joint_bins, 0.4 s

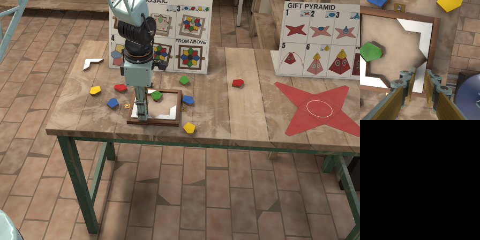R joints 29 43 117 0 20 60, 625 -328 42, 0 0 -100, -100 0 0, 21. Torso joints 151. Base. Camera -282 -487 909, 71 2 -70, 5 -100 3

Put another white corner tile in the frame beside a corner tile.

128 128 128 128 128 128 52 128 128 128 128
